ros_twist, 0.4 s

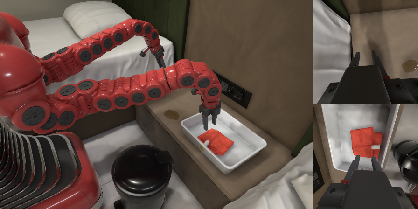R 735 -329 435, 24 1 -97, -97 -1 -24, 37. L 817 169 465, 39 0 -92, 0 -100 1, 36. Camera 186 -735 1043, 43 66 -62, 84 -54 2

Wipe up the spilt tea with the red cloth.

right_twist: {linear: {x: -0.011, y: 0.003, z: -0.156}, angular: {x: 0.00, y: 0.00, z: 0.00}}
right_gripper: {position: 0.037}
left_twist: {linear: {x: 0.000, y: -0.001, z: 0.000}, angular: {x: 0.00, y: 0.00, z: 0.00}}
left_gripper: {position: 0.036}
